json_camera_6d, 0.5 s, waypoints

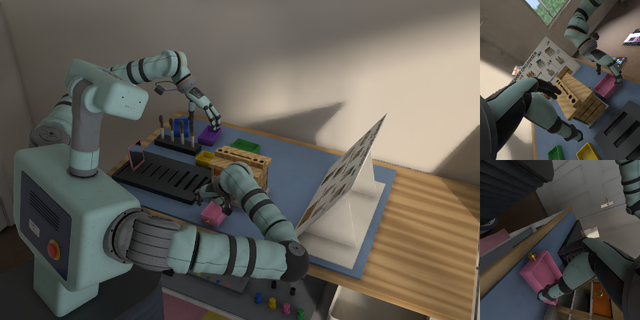R -80 136 1465, 12 59 80, -91 -26 33, 74, tips 13 -4 105, 18 82 106, 3 83 105. L -112 -108 1508, 6 84 54, -86 -23 46, 75, tips 13 4 105, 18 -83 105, 3 -82 106. Base. Camera 1799, 2 -82 -58
{"right": {"position": [-0.080, 0.136, 1.465], "rotation": [-0.401, 0.763, -0.507, -0.907, -0.256, 0.333], "gripper": 0.074, "thumb": [0.013, -0.004, 0.105], "index": [0.018, 0.082, 0.106], "middle": [0.003, 0.083, 0.105]}, "left": {"position": [-0.112, -0.108, 1.508], "rotation": [-0.508, 0.490, -0.708, -0.859, -0.230, 0.457], "gripper": 0.075, "thumb": [0.013, 0.004, 0.105], "index": [0.018, -0.083, 0.105], "middle": [0.003, -0.082, 0.106]}, "base": [0.000, 0.000, 0.000]}

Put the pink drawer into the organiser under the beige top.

{"right": {"position": [-0.080, 0.162, 1.484], "rotation": [-0.407, 0.761, -0.505, -0.905, -0.259, 0.339], "gripper": 0.074, "thumb": [0.013, -0.004, 0.105], "index": [0.018, 0.083, 0.106], "middle": [0.003, 0.083, 0.105]}, "left": {"position": [-0.112, -0.108, 1.508], "rotation": [-0.508, 0.490, -0.708, -0.859, -0.230, 0.457], "gripper": 0.074, "thumb": [0.013, 0.004, 0.105], "index": [0.018, -0.083, 0.105], "middle": [0.003, -0.082, 0.106]}, "base": [0.000, 0.000, 0.000]}
